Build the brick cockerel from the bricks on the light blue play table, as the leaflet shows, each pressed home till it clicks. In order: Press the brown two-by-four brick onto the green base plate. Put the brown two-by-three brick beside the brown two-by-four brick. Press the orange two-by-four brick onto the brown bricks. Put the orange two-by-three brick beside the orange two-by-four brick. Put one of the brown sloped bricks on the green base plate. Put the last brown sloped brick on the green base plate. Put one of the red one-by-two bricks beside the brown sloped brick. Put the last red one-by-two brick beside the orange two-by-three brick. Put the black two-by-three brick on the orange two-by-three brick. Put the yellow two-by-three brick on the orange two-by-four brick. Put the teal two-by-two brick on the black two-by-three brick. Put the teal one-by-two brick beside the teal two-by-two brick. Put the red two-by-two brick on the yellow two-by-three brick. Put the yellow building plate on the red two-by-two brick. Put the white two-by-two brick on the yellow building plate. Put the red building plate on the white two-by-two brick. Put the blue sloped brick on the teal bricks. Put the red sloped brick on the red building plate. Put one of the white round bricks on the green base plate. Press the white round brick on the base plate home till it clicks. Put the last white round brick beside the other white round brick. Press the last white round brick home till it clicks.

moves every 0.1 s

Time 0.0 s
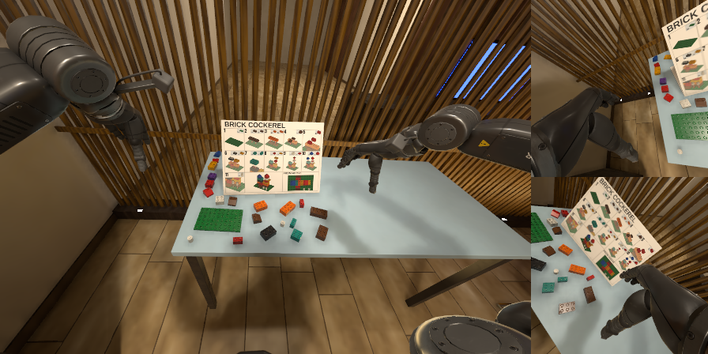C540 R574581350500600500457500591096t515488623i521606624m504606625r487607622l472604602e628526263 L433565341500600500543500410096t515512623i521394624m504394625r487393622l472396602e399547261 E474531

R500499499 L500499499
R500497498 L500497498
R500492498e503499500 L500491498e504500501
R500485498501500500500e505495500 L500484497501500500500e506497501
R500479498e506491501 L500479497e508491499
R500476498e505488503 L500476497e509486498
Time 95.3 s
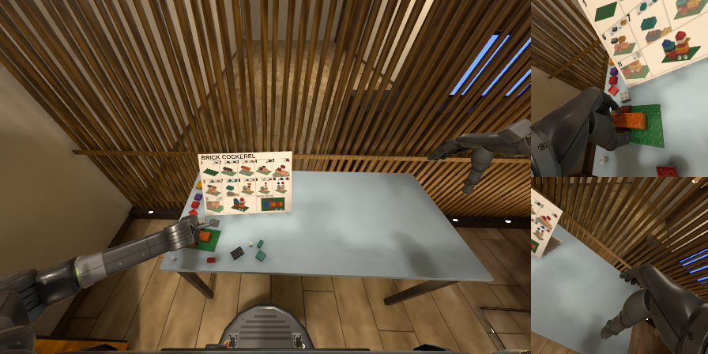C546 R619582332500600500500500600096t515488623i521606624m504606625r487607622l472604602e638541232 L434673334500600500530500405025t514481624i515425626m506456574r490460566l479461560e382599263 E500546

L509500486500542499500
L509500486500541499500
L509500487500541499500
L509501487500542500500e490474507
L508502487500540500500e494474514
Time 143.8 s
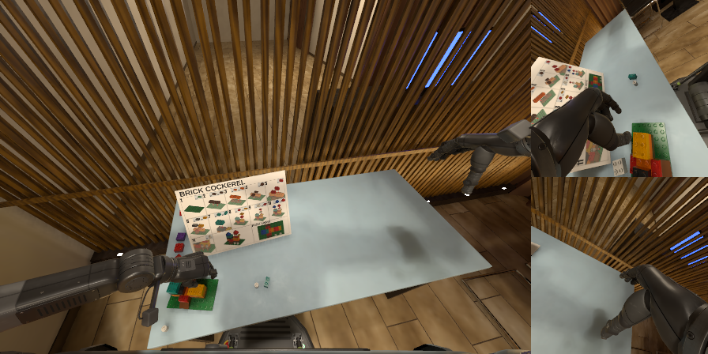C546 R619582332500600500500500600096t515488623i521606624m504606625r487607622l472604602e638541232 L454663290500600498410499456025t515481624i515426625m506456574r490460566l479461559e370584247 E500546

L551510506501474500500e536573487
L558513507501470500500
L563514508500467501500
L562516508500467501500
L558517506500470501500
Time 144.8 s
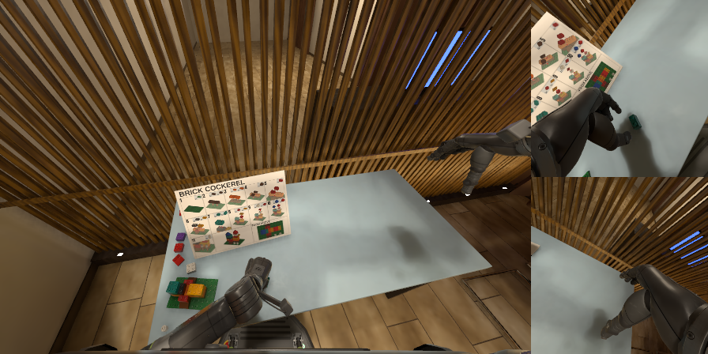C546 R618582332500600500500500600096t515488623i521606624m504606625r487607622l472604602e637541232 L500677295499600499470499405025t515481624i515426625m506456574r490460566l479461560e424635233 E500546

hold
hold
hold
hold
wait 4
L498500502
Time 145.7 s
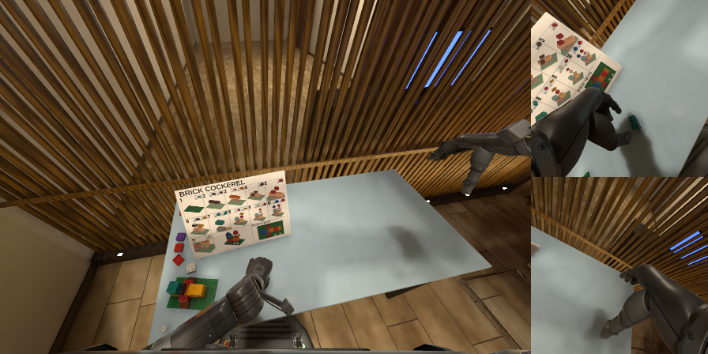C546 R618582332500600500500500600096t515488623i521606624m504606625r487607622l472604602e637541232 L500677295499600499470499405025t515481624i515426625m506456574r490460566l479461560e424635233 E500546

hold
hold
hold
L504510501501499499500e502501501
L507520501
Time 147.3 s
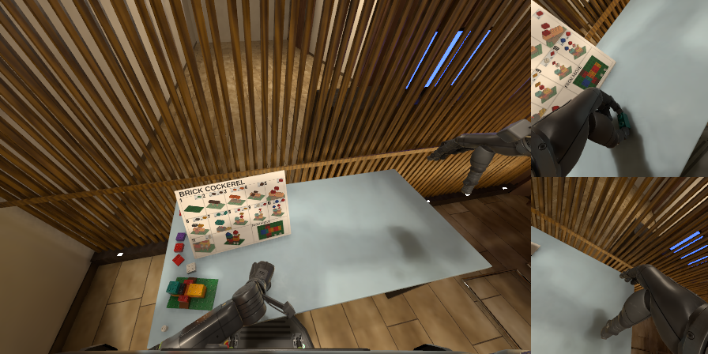C546 R618582332500600500500500600096t515488623i521606624m504606625r487607622l472604602e637541232 L502687295500600500471500404013t514472624i518432626m507456571r490460563l479461556e426636233 E500546

L494479501i501529489m500500497r500500497l501499498
L487475500499499501500t504476492i502526491m500500497r500500497l500499498
L475473498498497502500t503480494i504521494m500500497r500500497l500500498
L464473497498496503500t502484495i503517495m500500497l500500498e476492498
L453474496498495504500t501488497i502514496m500500497r500499498l500499498
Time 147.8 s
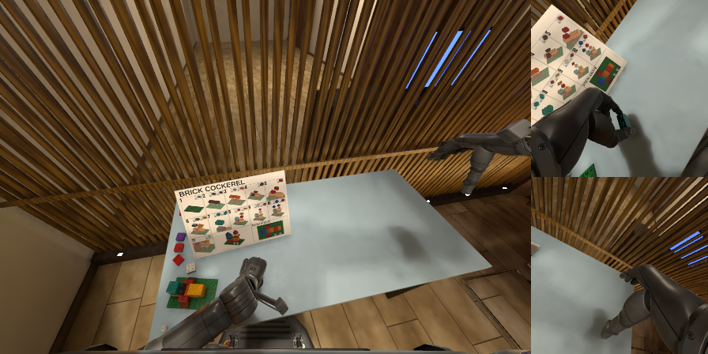C546 R618582332500600500500500600096t515488623i521606624m504606625r487607622l472604602e637541232 L493675295498600499474498403014t516473624i516432625m507456566r490460559l479460553e419634232 E500546

L445475496497495505500t500490498i501512497m500500497
L441478495496494505500t501488497i502513497m500499498r499499498l500499499
L439481496496494505500t501485496i502514496r499499499l500499499
L439485495496494505500e456472495
L437487496496493506500t501484495i502516495r500498499
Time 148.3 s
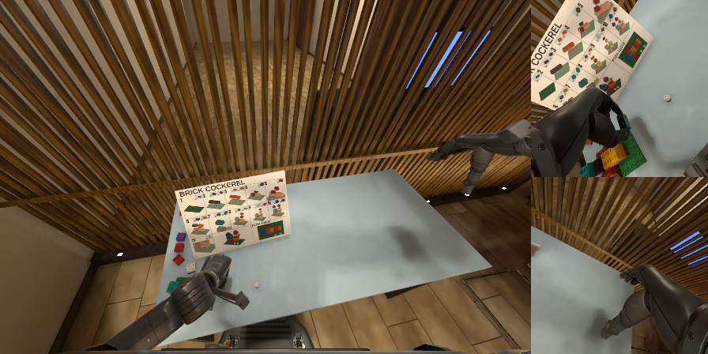C546 R619582332500600500500500600096t515488623i521606624m504606625r487607622l472604602e638541232 L464665292490599492484491402015t516474624i515433625m507455563r490459557l478458551e399623228 E500546

L438491495496493506500t501482495i502518495
L441495495496494505500t502481494i503519494
L449501496496495504500t502479493i503521493
L460506498497496503500t502479494
L472512499498497503500
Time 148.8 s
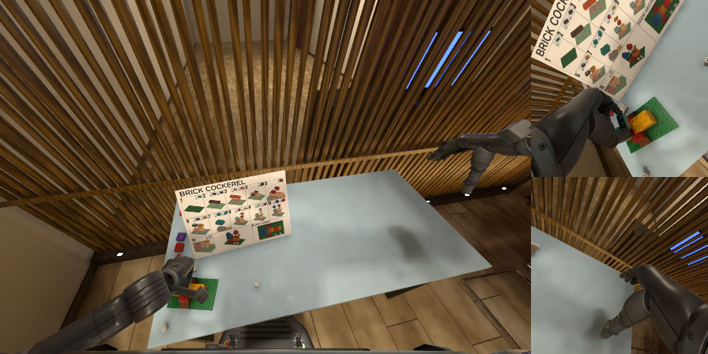C546 R619582332500600500500500600096t515488623i521606624m504606625r487607622l472604602e638541232 L439663289484598485494484401014t516473624i515433625m507455563r490457556l478458551e380605225 E500546

L484516500499498502500
L493515500
Lt501481494i503519494
Lt501481495
Lt501482495i503518495
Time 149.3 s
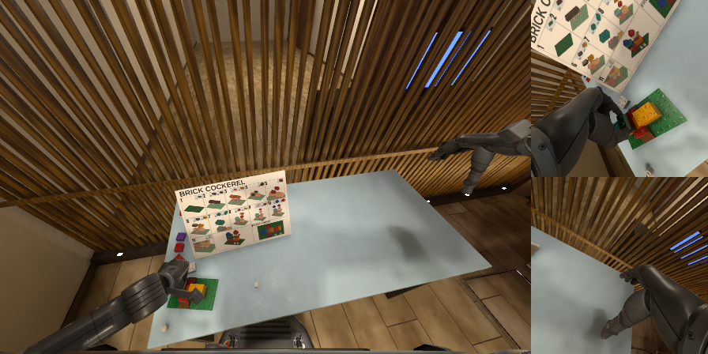C546 R619582332500600500500500600096t515488623i521606624m504606625r487607622l472604602e638541232 L433668288482597484497483402015t516474624i515433625m507455563r490457556l478458551e379603224 E500546

hold
hold
hold
hold
L497503502500500499500t501483495i503517495
L495506502500500498500t501484496
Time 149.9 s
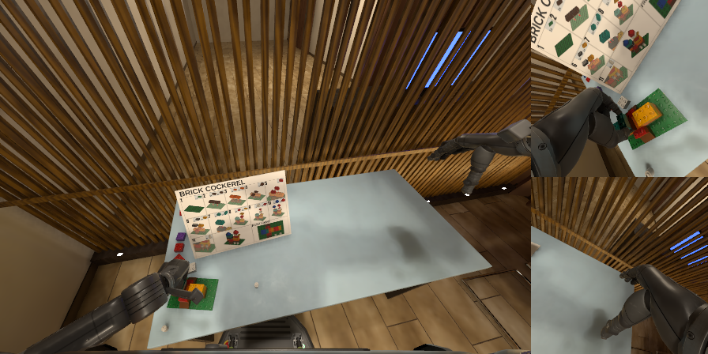C546 R619582332500600500500500600096t515488623i521606624m504606625r487607622l472604602e638541232 L433669289483597484497483401015t515474624i515433625m507455563r490457556l478458551e379603224 E500546

L496507501
L498505501t501482495i502518494
hold
L499501500t501481494i502519494
L499500498t502480494i503519494
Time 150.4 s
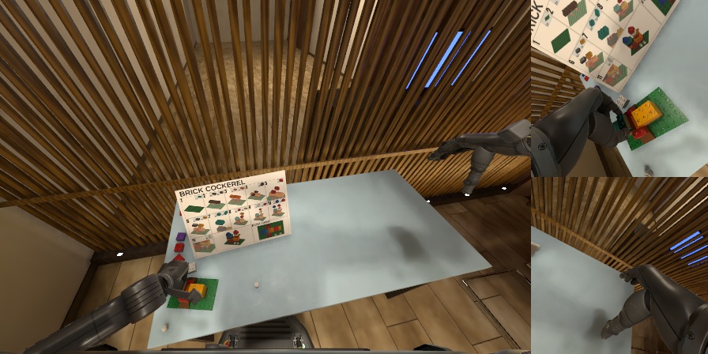C546 R619582332500600500500500600096t515488623i521606624m504606625r487607622l472604602e638541232 L432671289484597484497483401015t515474624i515433625m507455563r490457556l478458551e379602223 E500546

L499500497
L498500498
L497500499
L496500500501500499500
L495500500502500497500t502479494i503520494
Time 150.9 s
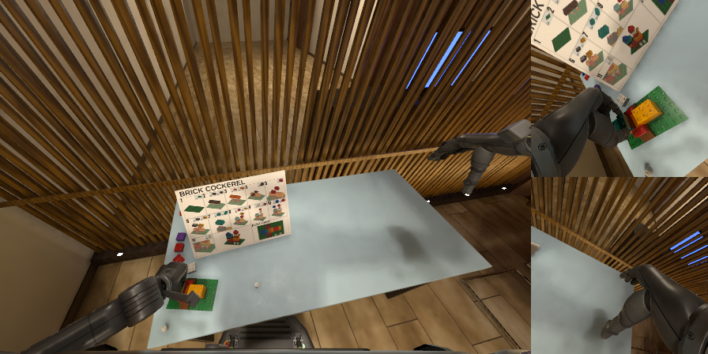C546 R619582332500600500500500600096t515488623i521606624m504606625r487607622l472604602e638541232 L431671288484597484497483401015t515474624i515433625m507455563r490457556l478458551e378601222 E500546

L495501499505500494500e490481495
L495501498508500492500
L495501497509500490500t502480494
L496501497509500489500t502476492i503523492
L497502498507500492500t503466487i505532486
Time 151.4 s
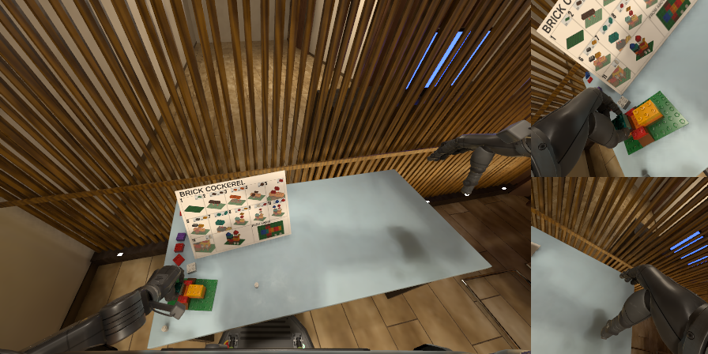C546 R619582332500600500500500600096t515488623i521606624m504606625r487607622l472604602e638541232 L430671287499600497495497400014t515474624i515433625m507455563r490457556l478458551e373590218 E500546

L498503499504500496500t504465486i507534485
L499504500
L499506501
L500506501t503467487i506533486
L500505501t503469488i506530488
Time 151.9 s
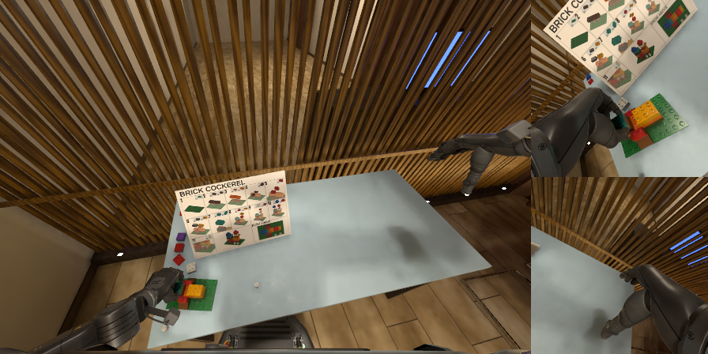C546 R619582332500600500500500600096t515488623i521606624m504606625r487607622l472604602e638542233 L430672287502600501495501400014t515473624i515433625m507455563r490457556l478458551e373589216 E500546

L499506501t503471489i505528489
L498505501t503473490i505527490
Lt503474491i505526491
Lt502476493i504524492
L500504500t501478494i502522493
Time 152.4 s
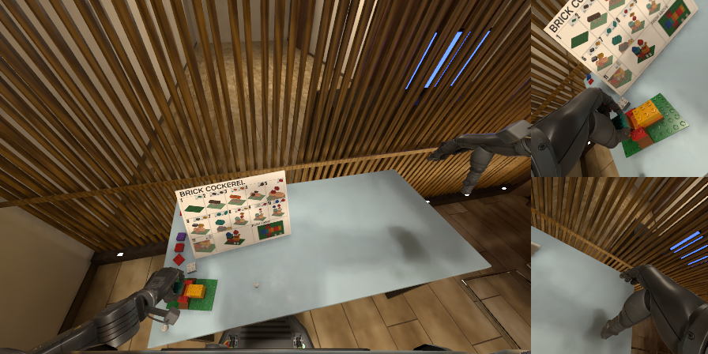C546 R619582332500600500500500600096t515488623i521606624m504606625r487607622l472604602e638542233 L429672287502600501495501400014t516474624i516433625m507455563r490457556l478458551e374589216 E500546

L500503500t500479494i501521493
Lt501480494i503520494
Li503519494
Lt501479494i503520494
Lt502476493i504523492
Lt502475492i504524491
Lt501487497i502513497
L499502501t499500500i499500500
L499501501t500501500i500499500
L499500501t500501500i500499500
Lt500502500i500498500
L500499501t500502500i500498500
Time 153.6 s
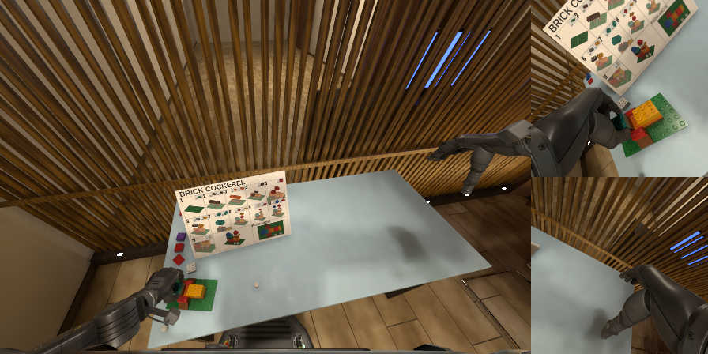C546 R619582332500600500500500600096t515488623i521606624m504606625r487607622l472604602e638542232 L430672287502600501495501400018t515476624i515430625m507455563r490457556l478458551e374589215 E500546

L500494501t500505500i500495500m500501504r500501504l501502502
L500487501m500502507l500501503
L499480503500502500500m500502507r500502507l501502506
L497477506500505500500m500500506l500501504
L494479512500511502500m500499504r500500503
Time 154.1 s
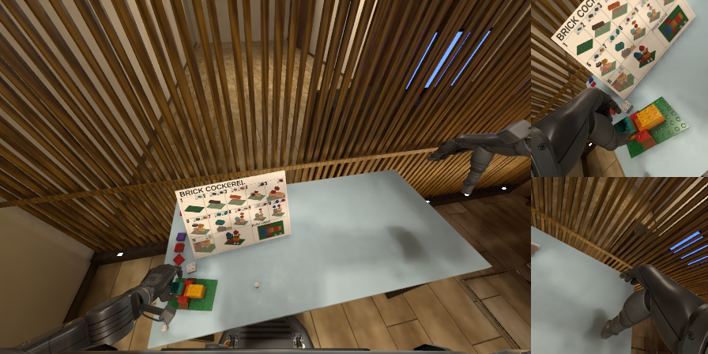C546 R619582332500600500500500600096t515488623i521606624m504606625r487607622l472604602e638542233 L430667287502600501493501400024t515481624i515426625m507458570r490459562l479460556e370583219 E500546

L491486518500518503500r500500502l500500502
L489495524500524503500m500500502r500500502
L486501528501528504500
L485504529502530504500l500500501
L487505526502526503500
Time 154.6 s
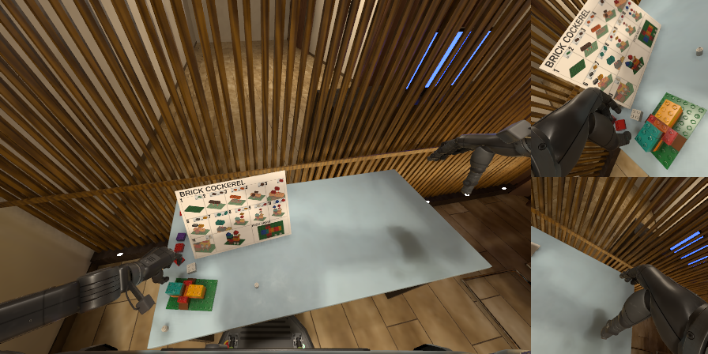C546 R619582332500600500500500600096t515488623i521606624m504606625r487607622l472604602e638541232 L424663297496600502457500410025t515481624i515425625m507457574r490459565l478460558e365570234 E500546

L489505522502521502500r500501501
L491505518502518502500
L491506518502518502500
L491506518502518502500
L491507518502519502500
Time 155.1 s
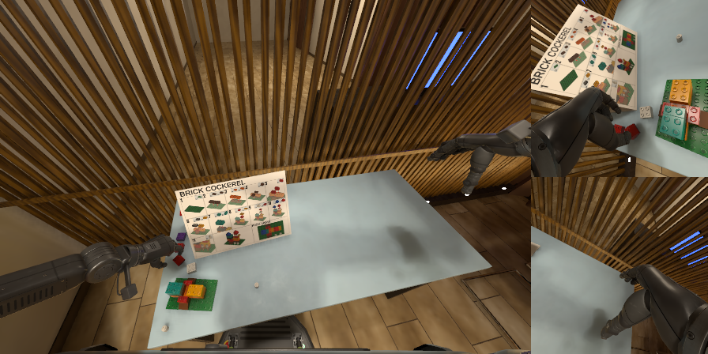C546 R619582332500600500500500600096t515488623i521606624m504606625r487607622l472604602e638541232 L418666309494600507426500433025t515481624i515425625m507457574r490460566l478460559e365572240 E500546

L492508518502518502500
L492508518503518502500
L492508518503519502500
L489510521503523502500
L486515527504528501500
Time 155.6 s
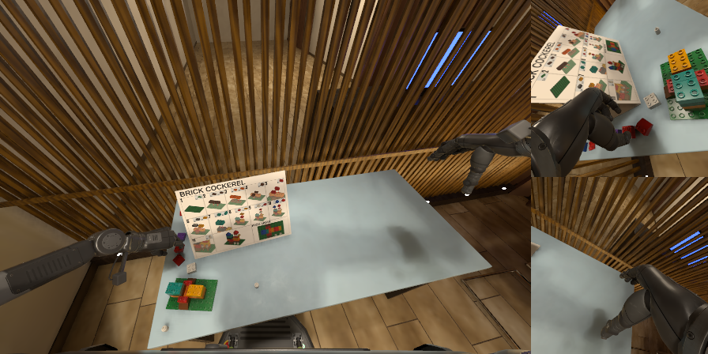C546 R619582332500600500500500600096t515488623i521606624m504606625r487607622l472604602e638541232 L414671318494599514408500461025t515481624i515425625m507457574r490460566l478460559e368581245 E500546

L487518526504528501500
L489519522504523501500
L493513513503514501500
L497506506501507500500
L499501501
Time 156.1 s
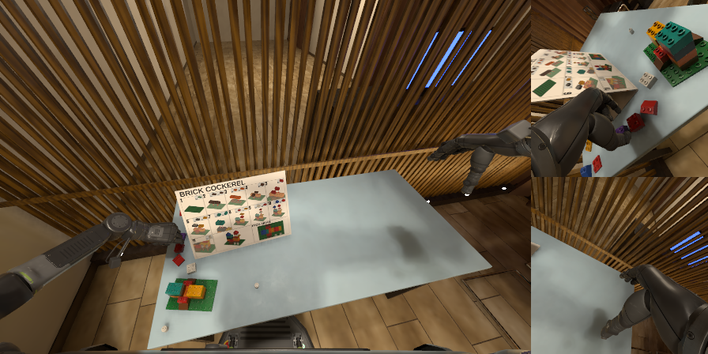C546 R619582332500600500500500600096t515488623i521606624m504606625r487607622l472604602e638541232 L410678327499598520400501493025t515481624i515425625m507457574r490460566l478460559e375594253 E500546

hold
hold
hold
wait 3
L500499499
L501499499
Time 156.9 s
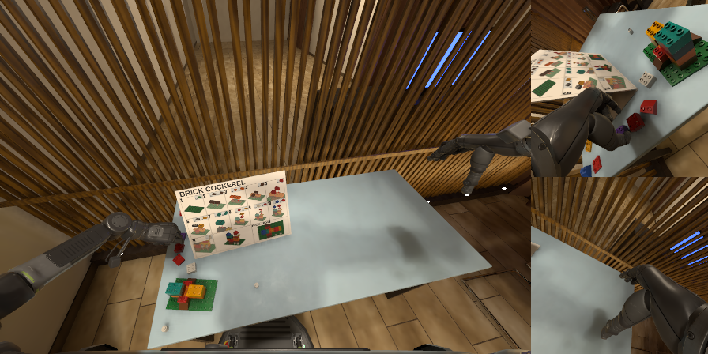C546 R619582332500600500500500600096t515488623i521606624m504606625r487607622l472604602e638541232 L409678327499598520400501493025t515481624i515425625m507457574r490460566l478460559e375594253 E500546

hold
hold
L500501500
L502509500501500501500
L503518500
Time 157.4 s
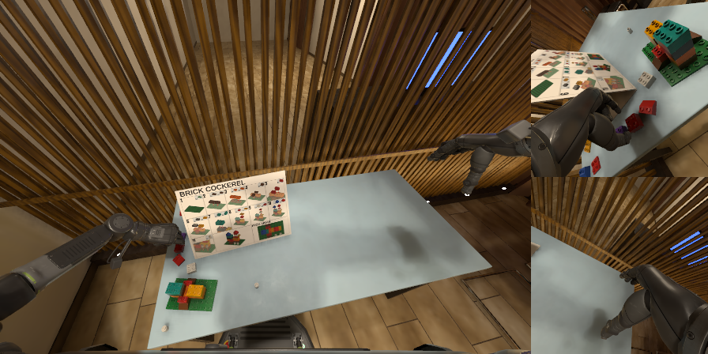C546 R619582332500600500500500600096t515488623i521606624m504606625r487607622l472604602e638541232 L410679327499598520400500493025t515481624i515425625m507457574r490460566l478460559e376595253 E500546

L503523500
L501521500t500497500i501503500e507511506
L500515500t500495500i501505500
L499507501i500505500
Lt500496500i500505500
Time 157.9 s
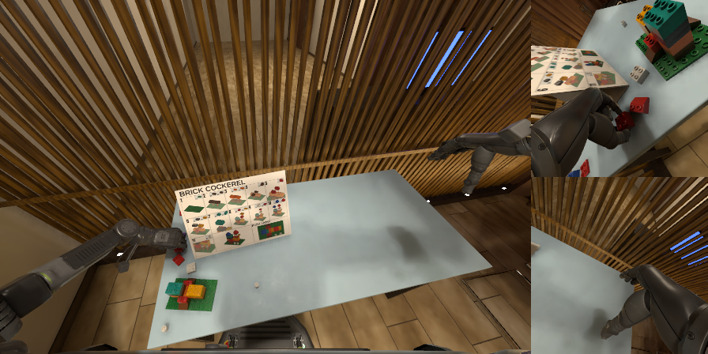C546 R619582332500600500500500600096t515488623i521606624m504606625r487607622l472604602e638541232 L411687327498598521400500493018t515477624i515430625m507457574r490460566l478460559e379599255 E500546

L500500500t500496500i500504500
Lt499500500i500501500
Lt501486496i502514496m500500498r500499498l501500499
Lt502473491i504527490m500500497r500500497l501500498
L500495500t503468487i505532486m500500497r500500497l501500497
L500486500t503469488i505531487m500500497r500500497
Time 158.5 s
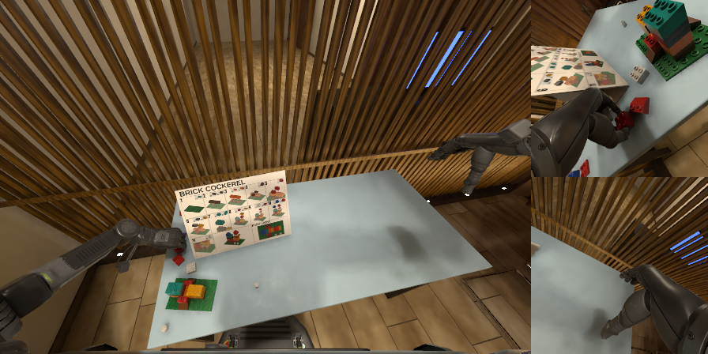C546 R619582332500600500500500600096t515488623i521606624m504606625r487607622l472604602e638541232 L411687327498598521400500493013t515473624i516433625m507457572r490460564l479460557e378599254 E500546

L500475496500503500500t504469488i505532486m500500497r500500497l500500498
L499466490499507501500t503470489i505531488m500500497r500500497l500500498
L501462480498514501500t503473491i505528490m500500497r500500497l500499498
L503462470498523502500t502478493i503523492m500500497r500500497l500499498
L507468460497531503500t502482495i502519494m500500497r500499497l500499498
